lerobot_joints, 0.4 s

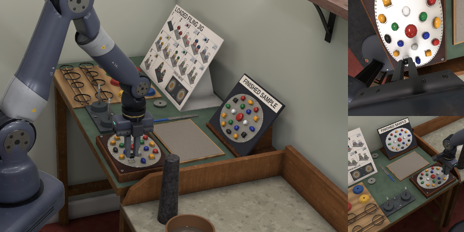R joints 30 33 106 0 41 -77, 380 -188 68, 0 1 -100, 72 -69 -1, 14. Torso joints 505. Camera -943 -818 972, 83 32 -47, 39 -92 7
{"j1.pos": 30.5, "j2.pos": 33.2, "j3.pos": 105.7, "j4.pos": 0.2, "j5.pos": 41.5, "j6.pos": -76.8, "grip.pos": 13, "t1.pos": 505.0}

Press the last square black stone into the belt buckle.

{"j1.pos": 30.6, "j2.pos": 34.1, "j3.pos": 105.7, "j4.pos": 0.2, "j5.pos": 40.6, "j6.pos": -76.9, "grip.pos": 0, "t1.pos": 505.0}
